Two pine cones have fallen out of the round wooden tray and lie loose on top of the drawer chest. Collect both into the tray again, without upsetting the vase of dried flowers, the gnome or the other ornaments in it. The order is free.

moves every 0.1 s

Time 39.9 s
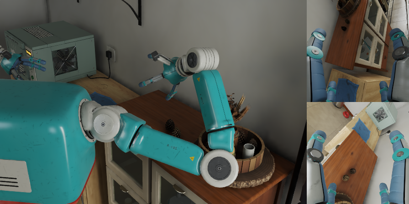C528 R505613507447554566575493566126t500427623i572500623m500572623r428500623e544641429 L391633549584553493490502401126t500573623i573500623m500427623r427500623e291649536

R500499499 L500499499
R500497499 L500497499
R500493499e502503512 L500493500e500494500
R500487500e503501519 L500487500e499487499
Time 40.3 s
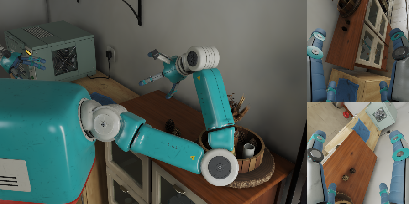C528 R505611507447554566575493566126t500427623i572500623m500572623r428500623e545642431 L391631549584553492490502401126t500573623i573500623m500427623r427500623e291647536

R500482500e502495519 L500481500e499481499
R499477499e502489518 L500477499e500478499
R499472499e503484518 L500473499e500475501
R500473500e503482515 L500474499e500476501
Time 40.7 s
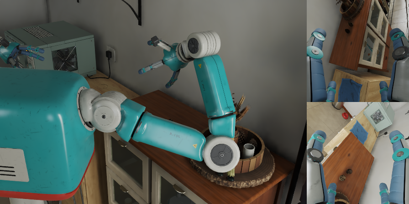C528 R505601507447554566575493566126t500427623i572500623m500572623r428500623e546637440 L391620549584553492490502401126t500573623i573500623m500427623r427500623e291637536

R500479500e501485510 L500479500e500480499
R500479499e500485509 L500479500e500480499
R500478499e500484509 L499477499e500479499
R500477499e500483509 L500477499e499479499
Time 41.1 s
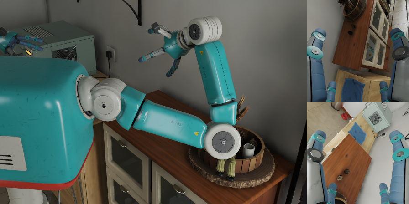C528 R506592507447554566575493566126t500427623i572500623m500572623r428500623e546629444 L390611549584553492490502401126t500573623i573500623m500427623r427500623e291628536

R500478499e500483508 L500478500e499479499
R499479500e500483508 L500479500e499479499
R499479500e500483508 L500479499e500480499
R500477499e500482509 L500477499e500479500
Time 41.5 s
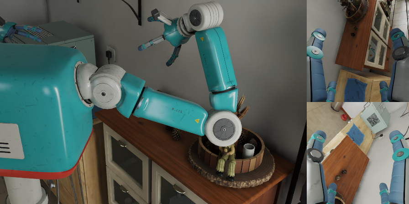C528 R505583507447554566575492566126t500427623i572500623m500572623r428500623e546621448 L391602549584553492490502401126t500573623i573500623m500427623r427500623e291619536

R500478499e500483509 L500478499e500480500
R500480500e499484508 L500479500e499480499
R500479499e499483510 L500478499e499479499
R500477499e499483511 L500478499e499479499
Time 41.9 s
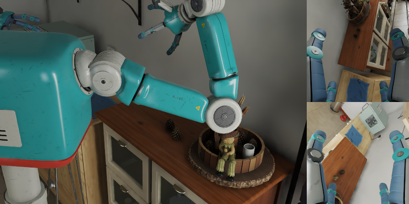C528 R505573507447554566575492566126t500427623i572500623m500572623r428500623e546614452 L391593549584553492490502401126t500573623i573500623m500427623r427500623e291609536

R500480499e498485511 L500481499e499481498
R500485499e497490511 L500486500e499485497
R500492499e497496511 L500491499e499491498
Re499500508 L500496499
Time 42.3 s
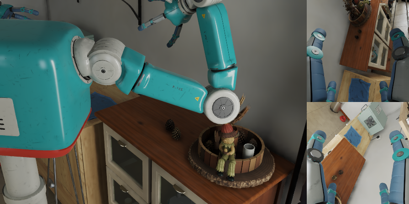C528 R505569507447554566575492566126t500427623i572500623m500572623r428500623e545609457 L391588549584553492490502401126t500573623i573500623m500427623r427500623e290602535

R500498500
hold
hold
hold
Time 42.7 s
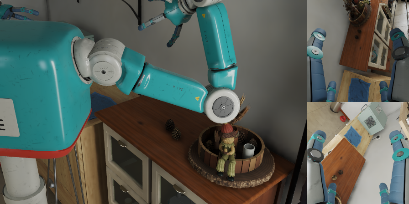C528 R505568507447554566575492566126t500427623i572500623m500572623r428500623e545609458 L391588549584553492490502401126t500573623i573500623m500427623r427500623e290603535

R504500513494505504500t500507500i493500500m500493500r507500500e503491487
R509503527488511508500t500512500i488500500m500488500r512500500e505483483
R511510535484516510500e506482486
R511518538483519510500t500509499i490500499m500490499r510500499
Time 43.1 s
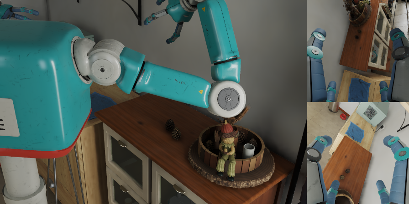C528 R509572519452560564585513551109t500439623i561500624m500561624r439500624e547603453 L391588549584553492490502401126t500573623i573500623m500427623r427500623e290602535

R509528537482520509500t500506500i489500500m500490500r510500500
R507536533482521508500t500506500i489500500m500489500r511500500
R505541528483521506500t500505500i488500500m500488500r512500500
R503544524485520504500t500506500i489500500m500489500r511500500
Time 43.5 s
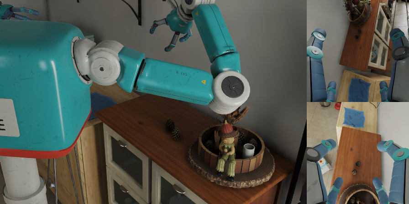C528 R512589534464572559593533517090t500446623i549500623m500549623r451500623e548598451 L391588549584553492490502401126t500573623i573500623m500427623r427500623e290602535

R502546522486519503500t500507500i489500500m500489500r511500500
R502547520486519502500t500508500i488500500m500488500r512500500
R501547518488518499500t500509500i488500500m500488500r512500500
R500548516489517497500t500509500i495500500m500495500r505500500
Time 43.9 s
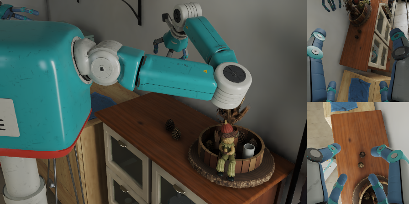C528 R513610543479583551593534484068t500455623i536500623m500536623r464500623e549594452 L391588549584553493490502401126t500573623i573500623m500427623r427500623e290602535

R499548515489515497500t500510500i495500500m500495500r505500500
R500549514490514496500t500512500i497500500m500496500r504500500
R500550513490513494500t500505499i489500497m500489497r511500497e497512528
R499550512490511492500t500503500i498500500m500498500r502500500e494524531
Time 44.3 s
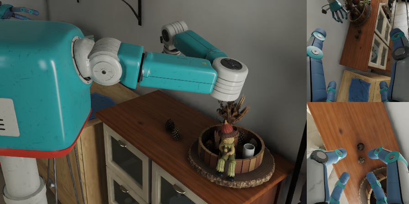C528 R513632549495591540589523460050t500466623i530500622m500530622r470500622e550594462 L391588549584553493490502401126t500573623i573500623m500427623r427500623e290602535

R499550512491509491500t500505499i493500498m500493498r507500498
R499550511491508491500t500514496i485500495m500485495r515500495
R499551510491506490500t500502501i503500501m500503501r497500501
R499551509491504489500t500498501
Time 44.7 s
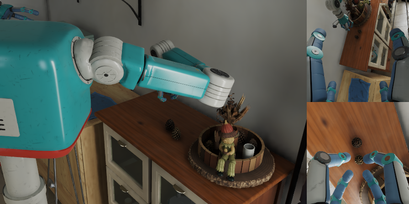C528 R514655555512595527586503449037t500473622i523500621m500523621r477500621e544606475 L391588549584553493490502401126t500573623i573500623m500427623r427500623e290602535

R500548507491502488500
R501543506491500489500
R501533504493500492500i502500500m500502500r498500500
R500522503495500494500
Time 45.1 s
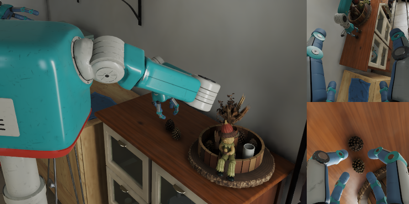C528 R514673557526595515584485448050t500468623i532500623m500532623r468500623e537616485 L391588549584553492490502401126t500573623i573500623m500427623r427500623e290602535

R500510501
R500502499
hold
hold
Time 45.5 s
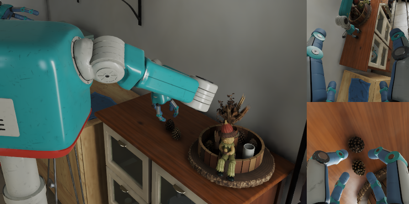C528 R514675558528595514584483449050t500468623i532500623m500532623r468500623e535617487 L391588549584553492490502401126t500573623i573500623m500427623r427500623e290602535

hold
hold
R500498499
R500497499
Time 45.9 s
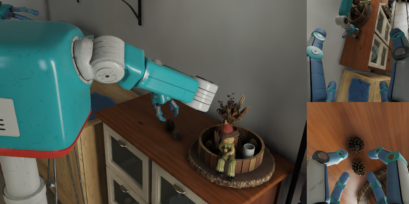C528 R514674558528595514584483449050t500468623i532500623m500532623r468500623e536617487 L391588549584553492490502401126t500573623i573500623m500427623r427500623e290602535

hold
hold
hold
R501506503
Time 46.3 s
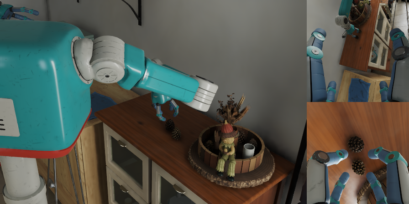C528 R514674558528595514584483448050t500468623i532500623m500532623r468500623e536617487 L391588549584553492490502401126t500573623i573500623m500427623r427500623e290602535

R502515507
R503520509
R504521509
R504520507
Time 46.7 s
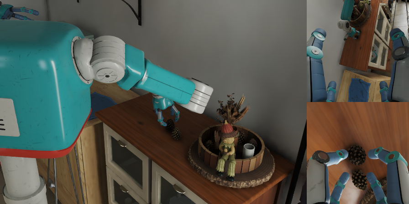C528 R516684562528595514584483448050t500468623i532500623m500532623r468500623e533620489 L391588549584553492490502401126t500573623i573500623m500427623r427500623e290602535

R503518504500499500500
R502513501
R501508500
R500503499
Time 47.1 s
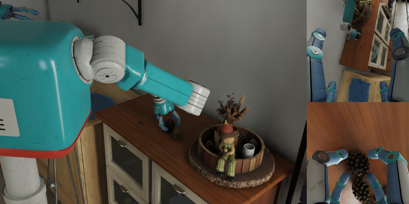C528 R516689563528595514584483449050t500468623i532500623m500532623r468500623e530622490 L391588549584553492490502401126t500573623i573500623m500427623r427500623e290602535

R500500499
hold
hold
R500501500500501499500t500502499i497500499m500497499r503500499
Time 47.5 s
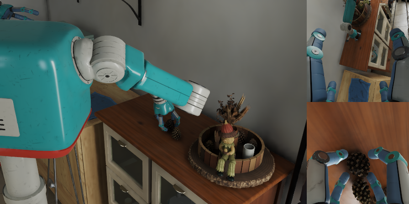C528 R517689563528595514584483449050t500468623i532500623m500532623r468500623e530623490 L391588549584553492490502401126t500573623i573500623m500427623r427500623e290602535

R501504501t500506499i492500498m500492498r508500498
R501504501t500501500i498500500m500498500r502500500
R500503500t500504499i494500499m500494499r506500499
Rt500503501i497500501m500497501r503500501
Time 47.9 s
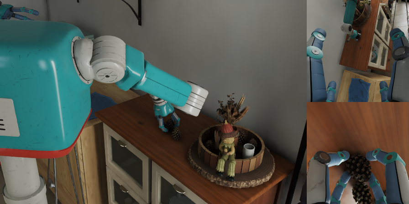C528 R517692564529595514584482448041t500472622i527500622m500527622r473500622e529623491 L391588549584553492490502401126t500573623i573500623m500427623r427500623e290602535

hold
Rt500503501i497500501m500497501r503500501
Rt500505500i496500500m500496500r504500500
Rt500505500i498500500m500498500r505500500
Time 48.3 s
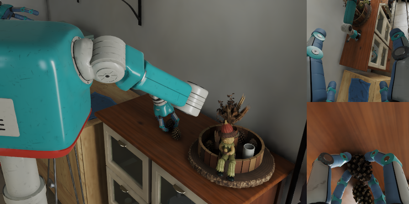C528 R517692564529595514584482448035t500476624i524500623m500524623r476500623e529623491 L391588549584553492490502401126t500573623i573500623m500427623r427500623e290602535

Rt500501499r502500499
Rt500504498i493500497m500493497r507500497
Rt500506497i489500496m500489496r509500496
R500496500500501500500
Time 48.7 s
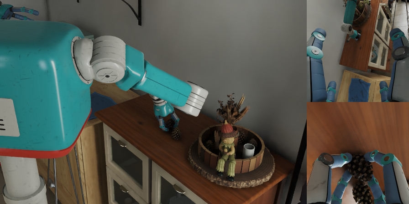C528 R517692564529595514584482448033t500477623i523500623m500524623r478500623e529623491 L391588549584553492490502401126t500573623i573500623m500427623r427500623e290602535

R500492500500502500500
R502487499500507501500e500500500
R504482498499512501500
R507477497498518501500
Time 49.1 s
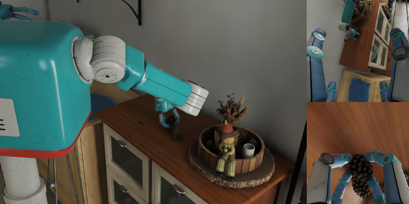C528 R518686563529595509576482438033t500478623i523500623m500524623r478500623e529623491 L391588549584553492490502401126t500573623i573500623m500427623r427500623e290602535

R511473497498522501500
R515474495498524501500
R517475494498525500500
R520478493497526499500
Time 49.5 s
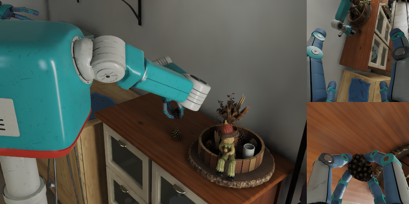C528 R525675561529596495549481415033t500478623i523500623m500524623r478500623e531619493 L391588549584553492490502401126t500573623i573500623m500427623r427500623e290602535

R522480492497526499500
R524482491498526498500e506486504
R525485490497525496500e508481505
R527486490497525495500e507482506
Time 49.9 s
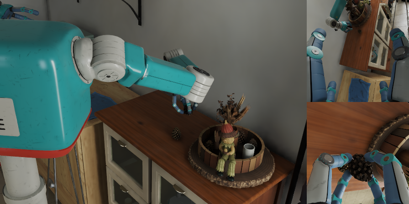C528 R535668557527594479512475404033t500478623i523500623m500524623r478500623e533613495 L391588549584553492490502401126t500573623i573500623m500427623r427500623e290602535

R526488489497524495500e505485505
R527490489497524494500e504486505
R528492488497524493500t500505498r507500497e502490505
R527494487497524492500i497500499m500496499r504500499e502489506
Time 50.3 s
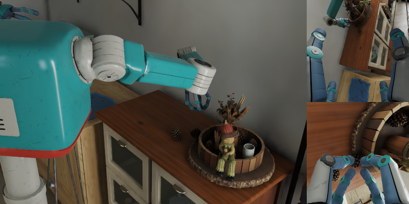C528 R547665552525590465474471408018t500483621i514500620m500514620r485500620e535608497 L391588549584553492490502401126t500573623i573500623m500427623r427500623e290602535

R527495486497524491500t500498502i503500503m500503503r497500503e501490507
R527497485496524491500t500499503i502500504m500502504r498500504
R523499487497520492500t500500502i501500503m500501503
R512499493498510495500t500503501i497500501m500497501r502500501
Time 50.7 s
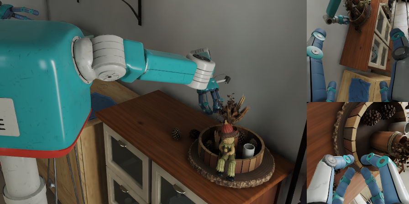C528 R558664546522585453443472423020t500482623i516500623m500516623r483500623e534605500 L391588549584553492490502401126t500573623i573500623m500427623r427500623e290602535

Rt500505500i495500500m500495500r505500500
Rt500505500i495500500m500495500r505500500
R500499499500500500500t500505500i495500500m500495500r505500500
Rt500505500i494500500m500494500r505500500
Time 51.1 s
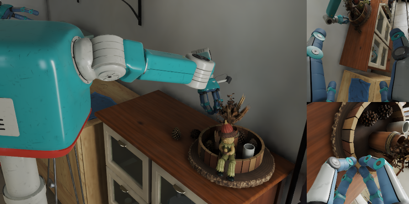C528 R558664546522585452442472423009t500488623i511500623m500511623r488500623e534605501 L391588549584553492490502401126t500573623i573500623m500427623r427500623e290602535

Rt500505500i494500500m500494500r505500500
Rt500505500i494500500m500494500r505500500
hold
R494501500503496502500t500491500i510500499m500510499r491500499
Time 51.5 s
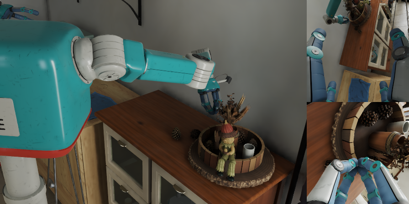C528 R558664546522585453443472423002t500492624i508500625m500508625r491500624e534605501 L391588549584553492490502401126t500573623i573500623m500427623r427500623e290602535

R486505502506490505500t500481500i519500498m500519498r482500499
R479510503509485508500t500477500i526500498m500523498r475500499
R474515504512481509500t500479500i524500500m500524500r477500500
R474517504513479509500t500487499i516500500
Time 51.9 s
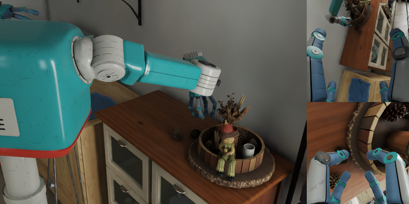C528 R548670548522593472467480408049t500468624i532500623m500530623r469500623e538607493 L391588549584553492490502401126t500573623i573500623m500427623r427500623e290602535

R476517504512480508500
R482515503510483506500m500504500
R488512501507488504500
R493507500504493502500
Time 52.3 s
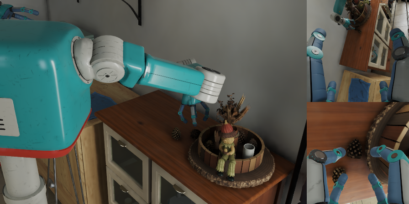C528 R541677550519598489490491401059t500464623i537500623m500536623r463500623e540609485 L391588549584553492490502401126t500573623i573500623m500427623r427500623e290602535

R498502500502497501500
hold
hold
R500499499500501500500i499500500m500499500r501500500
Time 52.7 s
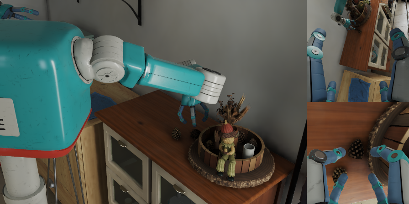C528 R541677550518598490491492401059t500464623i537500623m500537623r463500623e540609484 L391588549584553492490502401126t500573623i573500623m500427623r427500623e290602535

R501499501498505500500t500502499i496500499m500496499r504500499
R503501503497508501500t500508498i489500497m500488497r512500497
R503505503496510501500t500503500i496500499m500496499r504500499
R503510502496509501500t500507499i490500498m500489498r510500498
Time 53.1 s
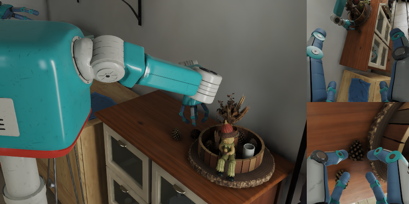C528 R542679551515597483480487403047t500468622i530500621m500529622r471500621e538611488 L391588549584553492490502401126t500573623i573500623m500427623r427500623e290602535

R503515500497506500500t500497502i505500502m500505502r495500502
R503518498499503500500t500497501i505500502
R502519497500501500500
R502517497
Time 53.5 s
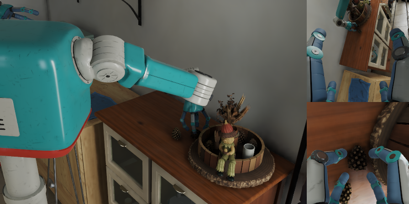C528 R543688551514597481476484404054t500466623i534500623m500533623r467500623e535614491 L391588549584553492490502401126t500573623i573500623m500427623r427500623e290602535

R501513498t500499500m500502500r498500500
R501508498
R500503499
R500500499
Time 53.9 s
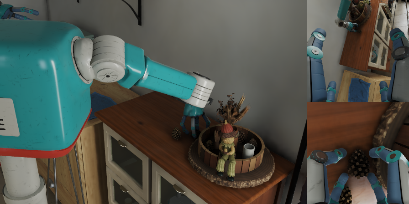C528 R543691551514597481476485404056t500465623i534500623m500535623r465500623e534616491 L391588549584553492490502401126t500573623i573500623m500427623r427500623e290602535

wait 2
R500501499t500502499i497500499m500497499r503500499
R500503499t500506499i492500498m500491498r508500498
R499503499t500505500i495500500m500495500r505500500
Ri496500501m500496501r504500501
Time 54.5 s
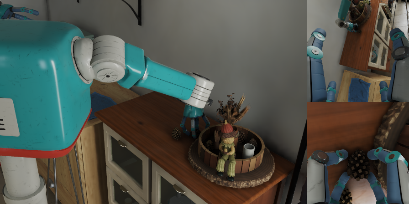C528 R543692551514597481476485404046t500470622i530500622m500529622r470500622e533617492 L391588549584553492490502401126t500573623i573500623m500427623r427500623e290602535

Rt500503501i497500501m500497501r503500501
Rt500504500i496500500m500496500r504500500
Rt500505500i495500500m500494500r505500500
Rt500505500i495500500m500494500r505500500
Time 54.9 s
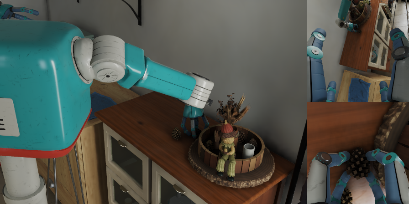C528 R543692551514597481476485404039t500474623i526500623m500526623r473500623e533617492 L391588549584553492490502401126t500573623i573500623m500427623r427500623e290602535

Rt500505500i495500500m500495500r505500500
Rt500505500i500500499m500500499r499500500
Rt500502499i495500498m500494498r506500498
Rt500505497i490500496m500488495r511500496
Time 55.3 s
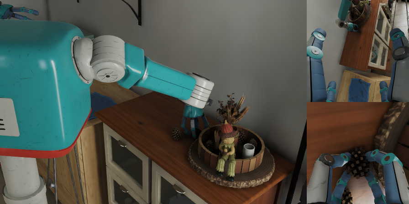C528 R543692551514597481476485404035t500477624i525500623m500525624r474500624e533617492 L391588549584553492490502401126t500573623i573500623m500427623r427500623e290602535

Rt500505497
R500498499
R500495499499501500500
R501491499499502500500
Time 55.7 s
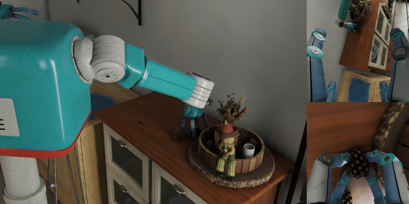C528 R543692550514597480475484404034t500477623i524500623m500524623r475500623e533617492 L391588549584553492490502401126t500573623i573500623m500427623r427500623e290602535

R502483500498503500500
R503474500496506500500
R506465499494509499500
R510459498492512499500
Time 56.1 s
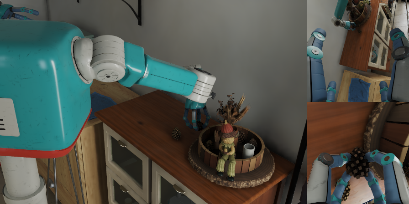C528 R545682550513596473467479408034t500477623i524500623m500524623r475500623e535612494 L391588549584553492490502401126t500573623i573500623m500427623r427500623e290602535

R517460495490513498500
R522465491490513498500
R526475486491512498500
R527484484491511498500
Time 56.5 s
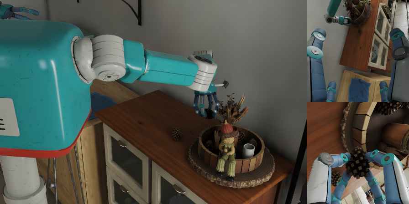C528 R554667546509590458450468420034t500477623i524500623m500524623r475500623e536605498 L391588549584553492490502401126t500573623i573500623m500427623r427500623e290602535

R523493485493508498500
R516499488495505498500
R508500492
hold
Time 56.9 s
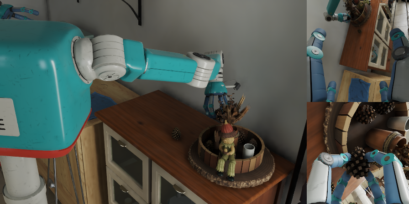C528 R561666542506586450442463428034t500477623i524500623m500524623r475500623e535604500 L391588549584553492490502401126t500573623i573500623m500427623r427500623e290602535

R500499499500500500500
hold
hold
R503505493
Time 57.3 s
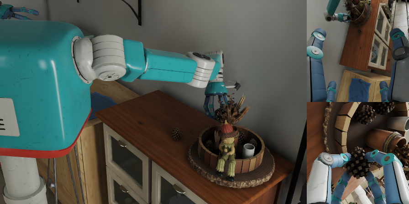C528 R561666541506586450442463428034t500477623i524500623m500524623r475500623e535604501 L391588549584553492490502401126t500573623i573500623m500427623r427500623e290602535

R506510487
R507512483
R506512484
R504509486e503508486
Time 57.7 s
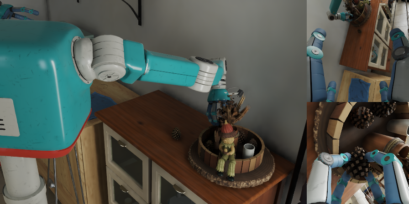C528 R564672535506586450442463428034t500477623i524500623m500524623r475500623e537606496 L391588549584553492490502401126t500573623i573500623m500427623r427500623e290602535

R503506489e503506490
R502504492
R502501495t500504499i493500498m500493498r507500498
R501500498t500501499i498500499m500497499r503500499
